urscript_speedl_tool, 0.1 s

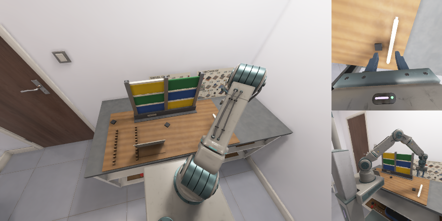R 453 657 567, -1 100 -1, 90 1 43, 44. Base. Head -11 49. Camera 855, 0 76 65, 100 0 0

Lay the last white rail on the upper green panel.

speedl(in_tool([-0.062, 0.058, 0.172, -0.02, 0.07, 0.59]), a=5)
rq_move(154)
set_base([0.000, 0.000, 0.00])
set_head([0.00, 0.00])
